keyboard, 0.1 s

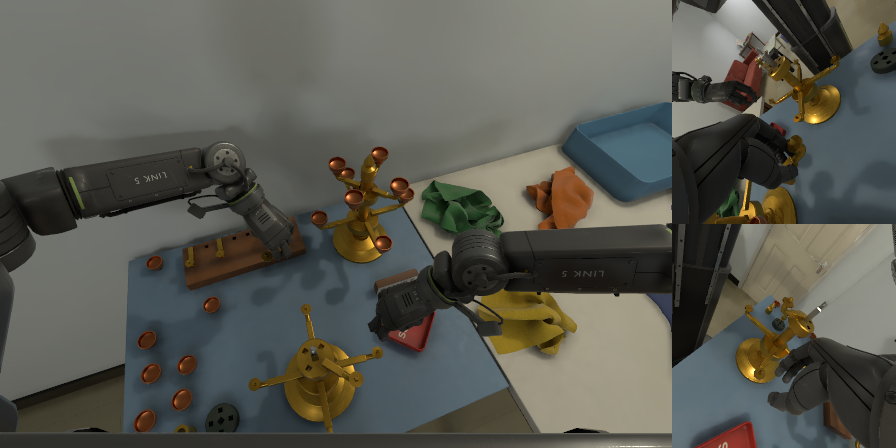R 100 549 167, 0 100 0, -97 0 -26, 20, tips 13 23 105, 20 56 105, 5 56 106, -8 34 55, -18 33 50. L -116 541 320, 9 99 11, -70 -1 71, 7, tips 12 -28 104, 21 -48 106, 5 -47 105, -9 -35 47, -18 -35 43. Base. Head 0 54. Camera 731, 0 81 58, 100 0 0

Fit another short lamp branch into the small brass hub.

L> d5 r8 s14 e7 x7
